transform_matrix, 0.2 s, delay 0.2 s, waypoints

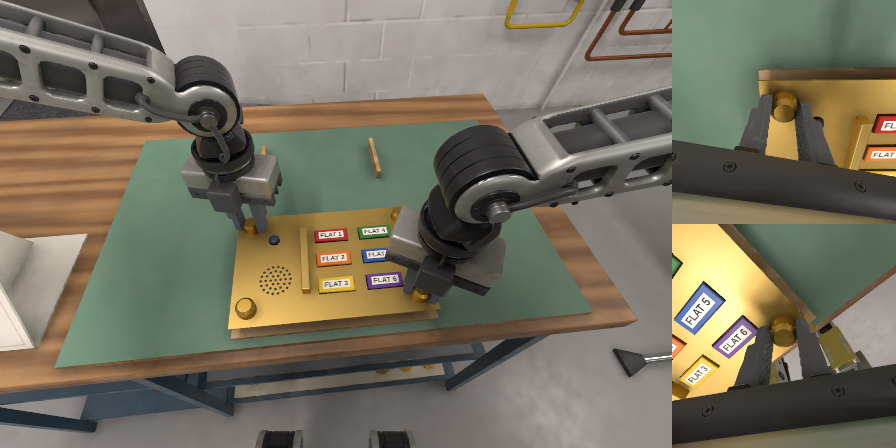R 295 -115 63, 0 0 -100, -41 -91 0, 24. L 405 132 64, 0 0 -100, -14 -99 0, 24. Base. Head 0 53. Camera 114 0 450, 60 0 -80, 0 -100 0
right matrix: 0.912 -0.411 -0.001 0.295 -0.411 -0.912 0.000 -0.115 -0.001 0.000 -1.000 0.063; gripper: 0.024
left matrix: 0.991 -0.137 0.001 0.405 -0.137 -0.991 -0.002 0.132 0.001 0.002 -1.000 0.064; gripper: 0.024
base: 0.000 0.000 0.000
head: 0.001 0.930

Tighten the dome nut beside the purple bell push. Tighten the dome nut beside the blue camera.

right matrix: 0.175 -0.985 -0.001 0.295 -0.985 -0.175 0.001 -0.115 -0.001 0.000 -1.000 0.064; gripper: 0.021
left matrix: 0.438 -0.899 -0.001 0.405 -0.899 -0.438 -0.002 0.131 0.001 0.001 -1.000 0.064; gripper: 0.021
head: 0.010 0.927
